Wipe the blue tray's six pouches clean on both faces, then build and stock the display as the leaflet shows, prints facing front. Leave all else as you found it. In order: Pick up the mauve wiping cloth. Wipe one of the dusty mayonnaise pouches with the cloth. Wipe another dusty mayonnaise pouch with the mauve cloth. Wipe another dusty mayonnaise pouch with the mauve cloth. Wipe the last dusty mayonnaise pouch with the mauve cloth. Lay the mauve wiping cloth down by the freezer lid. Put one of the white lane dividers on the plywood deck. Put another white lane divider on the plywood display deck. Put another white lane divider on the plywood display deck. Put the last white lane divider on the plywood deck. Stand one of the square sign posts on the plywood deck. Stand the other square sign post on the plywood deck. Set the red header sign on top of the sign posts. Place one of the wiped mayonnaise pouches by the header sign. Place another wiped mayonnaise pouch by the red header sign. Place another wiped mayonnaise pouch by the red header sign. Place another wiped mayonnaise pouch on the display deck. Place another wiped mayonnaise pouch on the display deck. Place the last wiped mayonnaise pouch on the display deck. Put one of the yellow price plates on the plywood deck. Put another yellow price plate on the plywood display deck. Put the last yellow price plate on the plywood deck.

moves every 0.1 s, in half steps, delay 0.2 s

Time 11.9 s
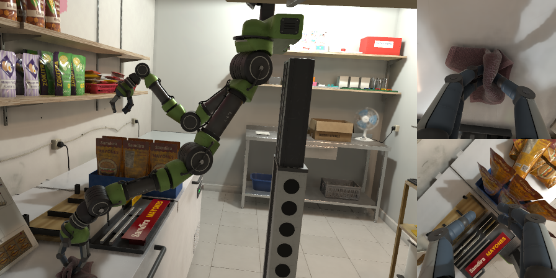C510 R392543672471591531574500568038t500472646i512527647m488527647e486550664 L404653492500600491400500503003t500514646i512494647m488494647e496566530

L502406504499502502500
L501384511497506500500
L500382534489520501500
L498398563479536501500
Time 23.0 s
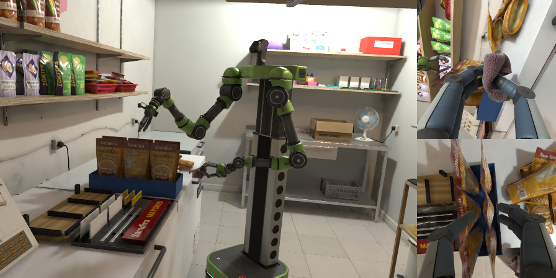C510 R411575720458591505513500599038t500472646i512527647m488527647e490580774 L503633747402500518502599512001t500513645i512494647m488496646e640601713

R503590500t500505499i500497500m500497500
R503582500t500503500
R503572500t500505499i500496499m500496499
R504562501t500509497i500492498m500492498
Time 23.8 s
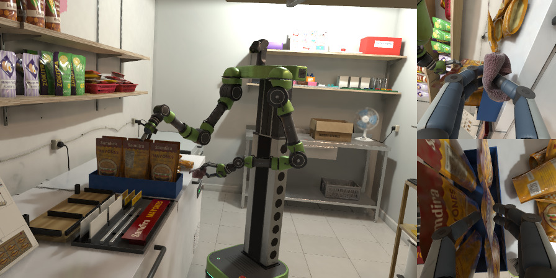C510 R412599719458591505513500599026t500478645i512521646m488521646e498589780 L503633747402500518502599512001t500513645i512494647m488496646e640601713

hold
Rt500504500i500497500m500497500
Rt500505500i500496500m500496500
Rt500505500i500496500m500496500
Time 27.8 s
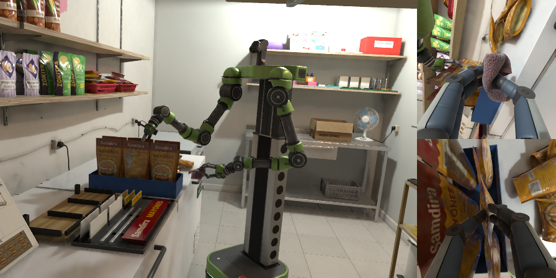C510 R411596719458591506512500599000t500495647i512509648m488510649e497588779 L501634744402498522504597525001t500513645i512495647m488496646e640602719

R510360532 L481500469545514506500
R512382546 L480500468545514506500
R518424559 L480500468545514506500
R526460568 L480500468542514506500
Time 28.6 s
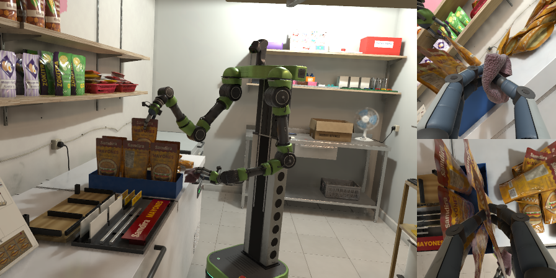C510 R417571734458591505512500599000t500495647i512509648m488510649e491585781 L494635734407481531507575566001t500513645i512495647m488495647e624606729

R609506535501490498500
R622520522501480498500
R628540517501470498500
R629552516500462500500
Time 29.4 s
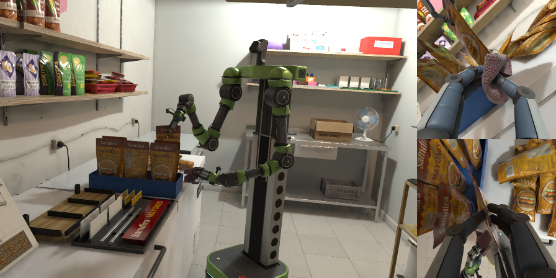C510 R454583744458590493483500599000t500495647i512510649m488511649e515602795 L494635733408479532507573568001t500513645i512495647m488495647e622607729

R566544539501450498500
R550540536501452498500
R535534529500458500500t500520489
R525530520498466499500
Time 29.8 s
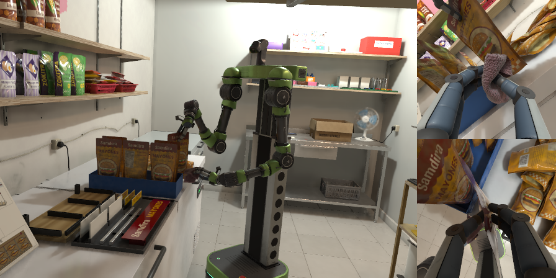C510 R466592750462591482456500590000t500496646i512511649m488512650e527607805 L494635733408479532507573568001t500513645i512495647m488495647e622607729

R514526511500478500500
R508526506
R506524502
R504522501
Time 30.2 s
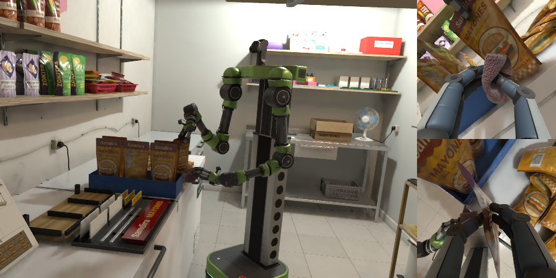C510 R468598752465591476443500582000t500499644i512514650m488514650e532608809 L494635733407479532507573568001t500513645i512495647m488495647e622607729

R504516501
hold
hold
hold
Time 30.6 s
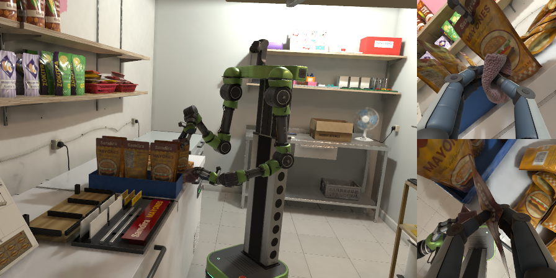C510 R469600752465590476443500582000t500499644i512514650m488513650e534608810 L494635733408479532507573568001t500513645i512495647m488495647e622607729

R502502501
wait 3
L503500500
hold
hold
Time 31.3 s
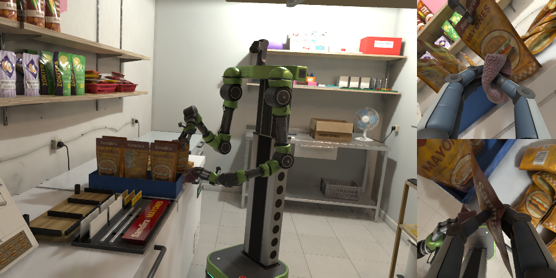C510 R469601752465590476443500582000t500499645i512516651m488513650e534608810 L494635733408479532507573568001t500513645i512495647m488495647e622607729

hold
hold
L503498500
hold
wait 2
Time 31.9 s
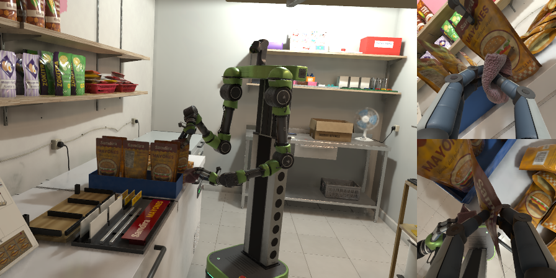C510 R469601752465591476443500582000t500496646i512514649m488512649e534608810 L494635732408479532507573568001t500513645i512495647m488495647e622607729

R502498501 L484508507503502503500
R502496501 L464518515506506508500
L441532521508510512500
R500498500 L426538527511512515500
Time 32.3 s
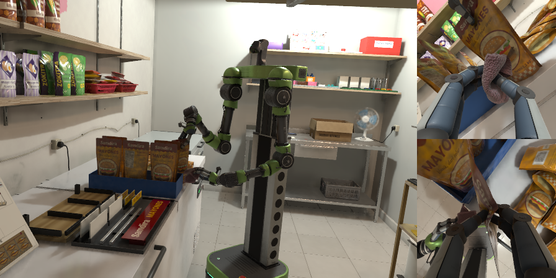C510 R469600753465591476443500582000t500495646i512513649m488511649e534608810 L492636733408477533507572569001t500513645i512495647m488495647e619607728

L425532529510512513500
L432518532508510509500
L445504529503510505500
L457490527502510501500
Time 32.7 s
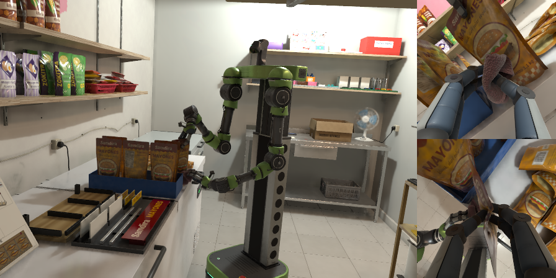C510 R469600752465591476443500582000t500494647i512512649m488510649e534608810 L481641737412469536506569573001t500513645i512495647m488495647e603609722

L463458519500510500500
L467424512498512499500
L477388512500506500500
L492374519500498500500
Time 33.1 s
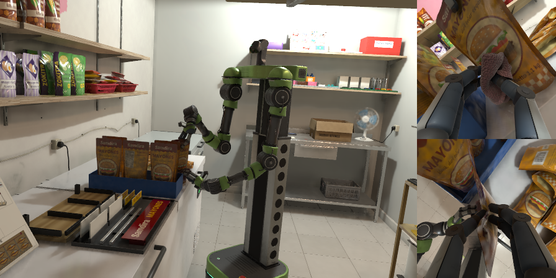C510 R469600753465591476443500582000t500494647i512511648m488509648e534608810 L474639741415467541509568573001t500513645i512495647m488495647e597608721

L511396527500488500500
L526438529500482500500
R503498500 L532508524502480501500
L531570515502484501500t500477489
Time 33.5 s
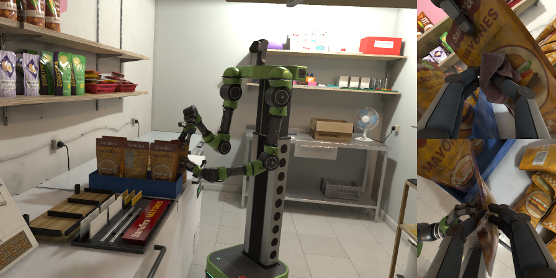C510 R469600753465591476443500582000t500494647i512511648m488510648e534608810 L472621744414468540508568572001t500513645i512495647m488495647e604609723

L520616504502492501500
L506632492500502500500
L487604481500512500500
L475558477500518500500
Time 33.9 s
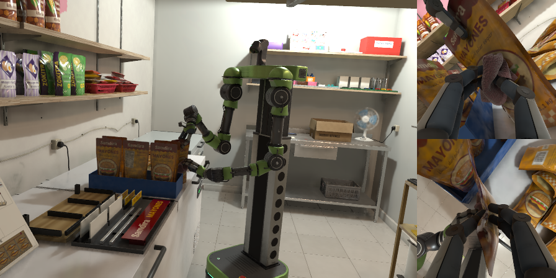C510 R469600752465591476443500582000t500494647i512511648m488510648e534608810 L477632746411467532502568573001t500512645i512494647m488495647e605609723

L471486479500520500500
L473426486498516499500
L482380500500508497500
L494364513500498500500
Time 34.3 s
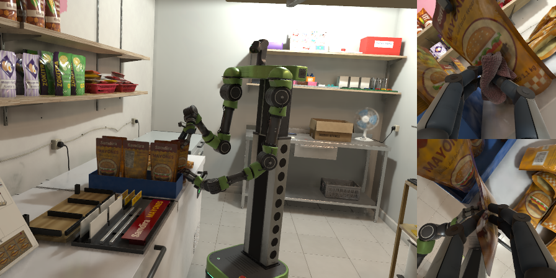C510 R469600752465591476443500582000t500494647i512511648m488510648e534608810 L473640743415467540508568573001t500513645i512494647m488495647e596608721

L512390526500490500500
L526436529500482500500
L532508524502480501500
L530568514502484501500
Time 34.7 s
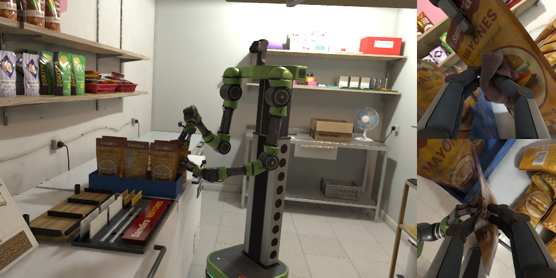C510 R469600753465591476443500582000t500494647i512509647m488509648e534608810 L472621745414468540508568572001t500513645i512494647m488495647e604609723

L519614502
L505630491500502500500
L487602484500512500500
L477556478500518500500
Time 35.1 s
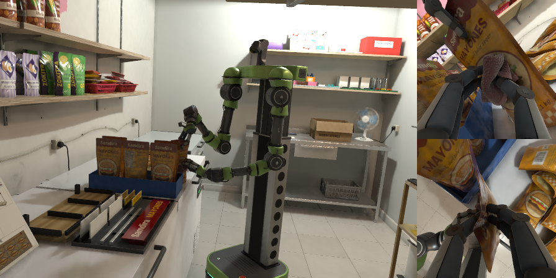C510 R469600752465591476443500582000t500495647i512508647m488507648e534608810 L476632747411467532502568573001t500512645i512494647m488495647e605609723

L471484481500520500500
L473424486498518499500
L482380500498508499500
L494364513500498500500
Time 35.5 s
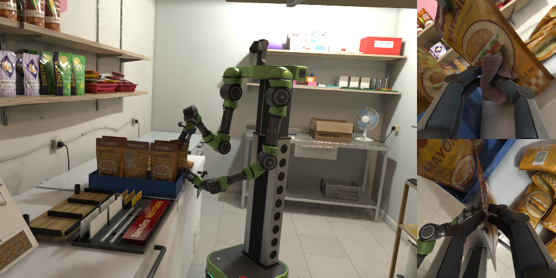C510 R469600752465591476443500582000t500495646i512509648m488508648e534608810 L473640743415467540508568573001t500512645i512494647m488495647e596608721

L511390525500488500500
L523436529500482500500
L529506524502482501500
L529566516502484501500
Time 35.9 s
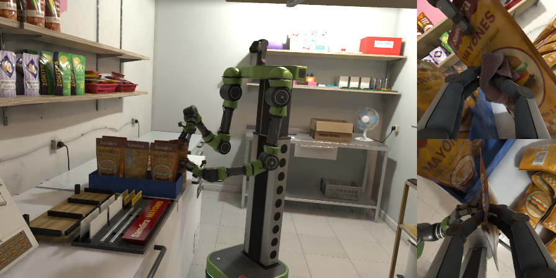C510 R469600753465591476443500582000t500495647i512508647m488508648e534608810 L472621745414468539508568572001t500512645i512494647m488495647e604609723

L519612502502492501500
L506630492500502500500
L488602483500512500500
L478556479500518500500
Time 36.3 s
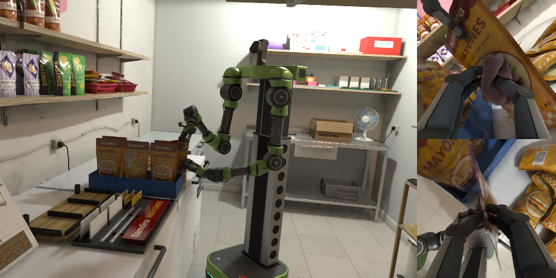C510 R469600752465591476443500582000t500495647i512508647m488509648e534608810 L476632747411467532502568573001t500512645i512494647m488494647e604609723

L471484481500520497500
L473424488500516497500
L482380500
L493364512500500500500
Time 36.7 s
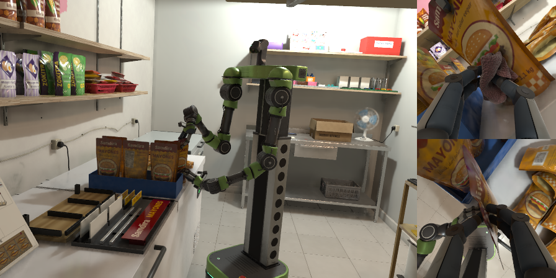C510 R469600752465591476443500582000t500495647i512508647m488509648e534608810 L473640744415467540509568573001t500512645i512494647m488495647e596608721

L509390523500490500500
Ri500485494 L523434529500482500500
L529504524500480503500
L529564516500482503500
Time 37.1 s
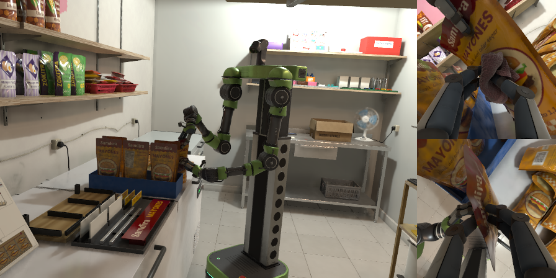C510 R469600753465591476443500582000t500494647i512506646m488507648e534608810 L472622745414468540508568573001t500512645i512494647m488495647e603609723

L519612502502492501500
L506630492500502500500
L488602483500512500500
L477556481500518500500
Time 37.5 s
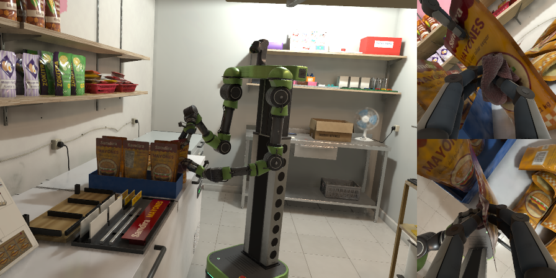C510 R469600753465591476443500582000t500494647i512507647m488508648e534608810 L476632747411467532502568573001t500512645i512494647m488494647e604609723

L471484481498520499500
L473424488500518497500
L482380500498508499500
L494364513500498500500
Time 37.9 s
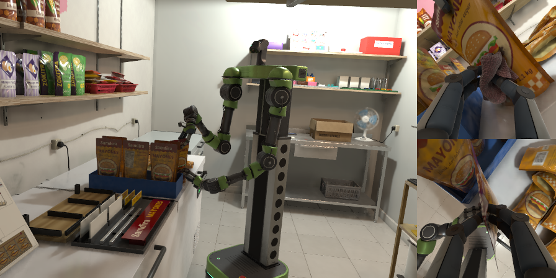C510 R469600752465591476443500582000t500495647i512507647m488509648e534608810 L472640744415467541508568573001t500512645i512494647m488495647e595608721

L511390525500488500500
L521434528502482501500
L528504523502482501500
L527564514502484501500
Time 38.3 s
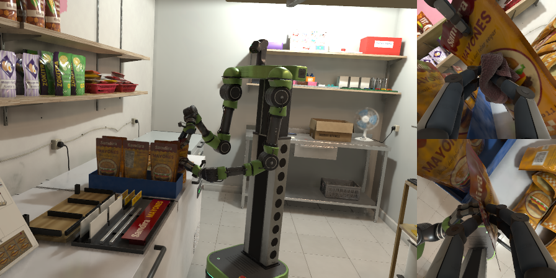C510 R469600753465591476443500582000t500495647i512507646m488507648e534608810 L471622746414468539508568573001t500512645i512494647m488494647e603609723

Ri500483492 L519612502500492500500
L508630494500500500500
L495602488500508500500
L490558484500512500500
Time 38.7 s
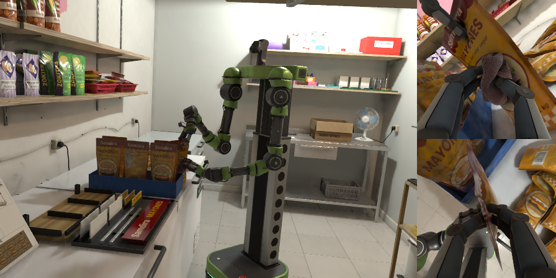C510 R469600753465591476443500582000t500498645i512509648m488509648e534608810 L475632748411467532502568573001t500512645i512494647m488494647e604609723

L502518476
L521496468498504499500
L544482459498498496500
L562474453497494495500
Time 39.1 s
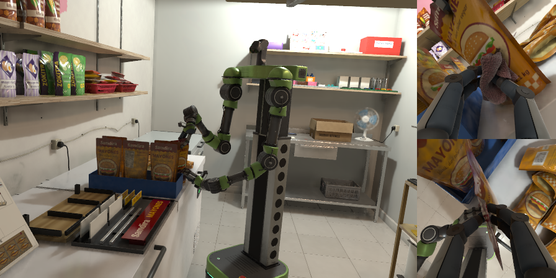C510 R469600752465591476443500582000t500497646i512508648m488508647e534608810 L475642744413467537505568573001t500512645i512494647m488494647e599609722

Rm500486495 L578468450495492491500
L585468456490490487500
Rm500485494 L576472467490490487500
L560478477492490488500
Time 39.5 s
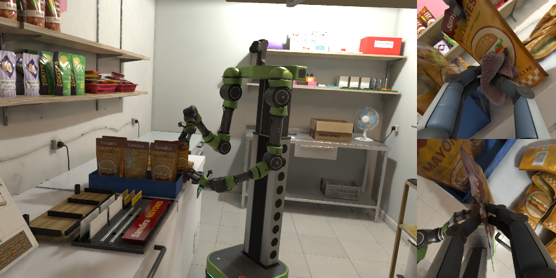C510 R469600752465591476443500582000t500495647i512506647m488506646e534608810 L485638737411472535506570572001t500512645i512494647m488494647e613608725

L537486486495494493500
hold
hold
hold
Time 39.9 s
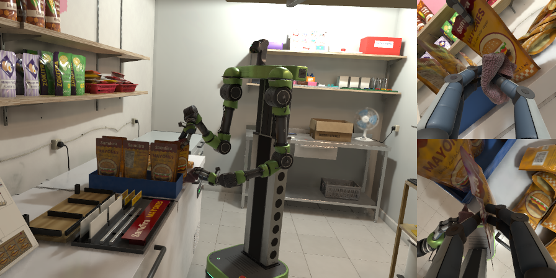C510 R469600752465591476443500582000t500494647i512506647m488505646e534608810 L494635733408479532507573568001t500512645i512494647m488495647e622607729

hold
L502498501
hold
hold
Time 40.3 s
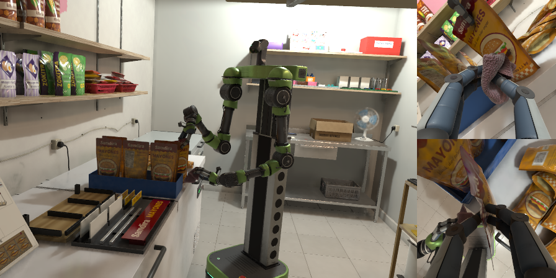C510 R469600752465591476443500582000t500494647i512507647m488505646e534608810 L494635732408479532507573568001t500512645i512494647m488495647e622607729

hold
R502492501 L507498511488496498500
R502484501500502500500 L513498521476492498500
R503476500500506500500 L523494535461486497500
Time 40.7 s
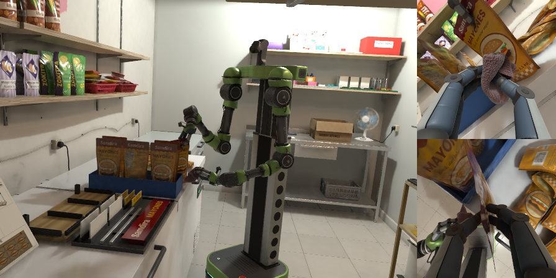C510 R469600752465591476443500582000t500495646i512509648m488507647e534608810 L494635732408479532507573568001t500512645i512494647m488495647e623607729

R504470501500514500500 L528492544450484495500
R506468499500524500500 L532490550444482495500
R506468499499534502500 L532490550440480497500
R504472498499540502500 L529490547445480501500
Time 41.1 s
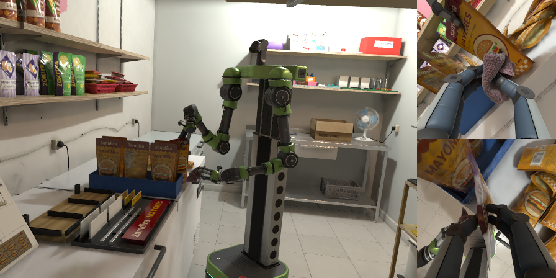C510 R469597752465591478446500584000t500495647i512508648m488507647e532608809 L497635738405489529505586551001t500512645i512494647m488495647e633604727

R504478498499544502500 L523488545451482503500
R504486498499546502500 L516490544454484506500
R504490498499550502500 L507494545455484510500
R504492498500550500500 L500496547456482513500
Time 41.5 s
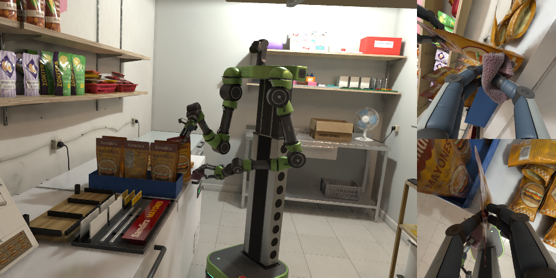C510 R469594752460591486467500594000t500494647i512509648m488507647e533608808 L501635746402497520502597522001t500512645i512494647m488495647e639602716

R504492498500554500500 L492498550455480517500
R504492498500560500500 L484498554451478525500
R504492498499564502500t500524487 L480500559450476529500
R503492500499566502500 L478500562449476533500
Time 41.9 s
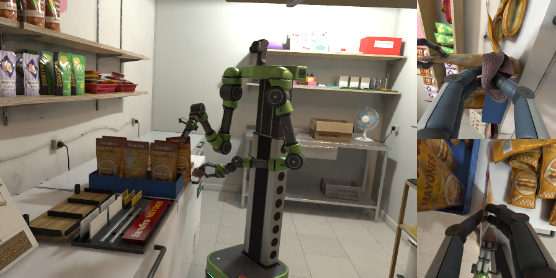C510 R469594752458591499497500600000t500492648i512507647m488507647e535608807 L501635754401495512494600497001t500512645i512494647m488495647e630604707

R503492500499568502500 L478500565449476533500
R503492500500568503500 L479500563449478530500
R503490497500564503500 L481500557454480527500
R503492497502560501500 L486500545464484522500
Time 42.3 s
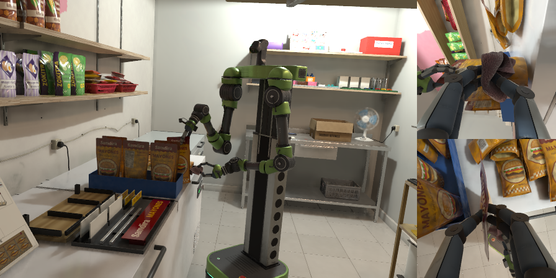C510 R469594752461591514534500594000t500492648i512507647m488507647e534607803 L497635764402479502480592467001t500512645i512494647m488495647e614608713

R503490497500552500500 L491498529476490514500
R504492498500544500500
R504492498500532503500
R506492499502522501500
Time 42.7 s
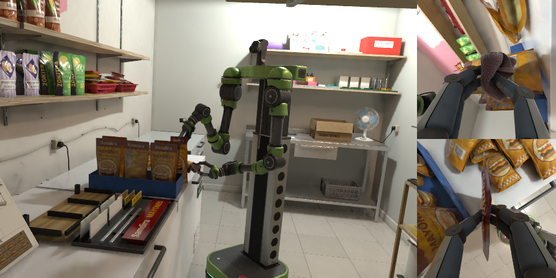C510 R468594752468591527564500577000t500492648i512506646m488507647e531606798 L494635771405468499473581448001t500512645i512493647m488495647e606609721

R504502498
R503512500500506500500 L502500501
R503524500 L502500501
R504528501
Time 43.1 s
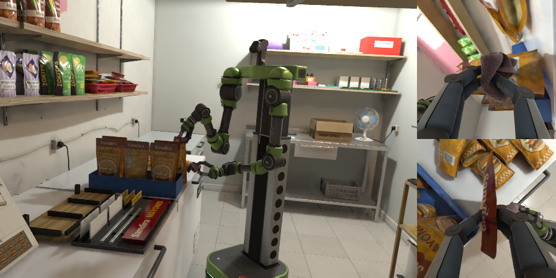C510 R469595752471591531573500569000t500492648i512507647m488507648e531606797 L494635771405468499473580447001t500512645i512493647m488495647e606609721

R504524501
L503500500499500502500
hold
hold
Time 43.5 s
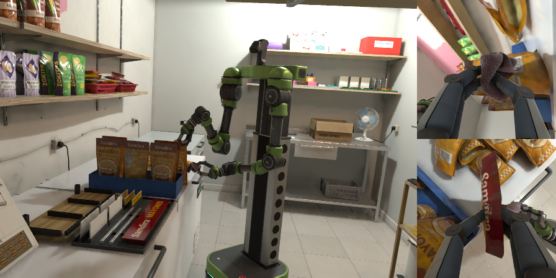C510 R469599752471591531573500568000t500494647i512508648m488509649e533607799 L494635771405468499473580447001t500512645i512493647m488495647e606609721

hold
L502498501
hold
hold
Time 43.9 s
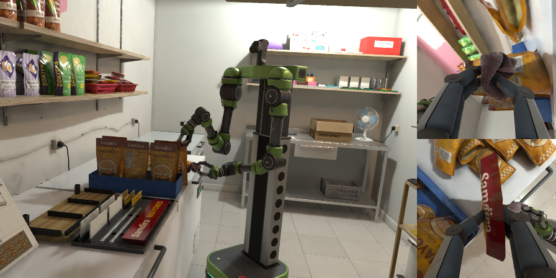C510 R469599752471591531573500568000t500495646i512509648m488509648e533607799 L494635771405467499473580446001t500512645i512493647m488495647e606609721

hold
hold
hold
hold
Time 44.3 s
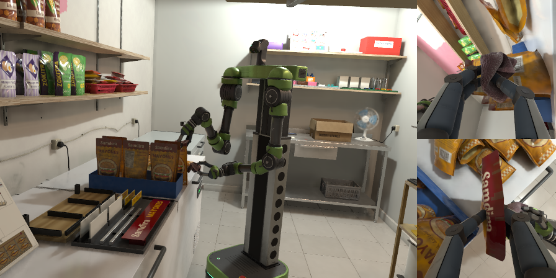C510 R469599752471591531573500568000t500495647i512509648m488508648e533607799 L494635771405467499473580446001t500512645i512493647m488495647e606609721

hold
hold
hold
hold
hold
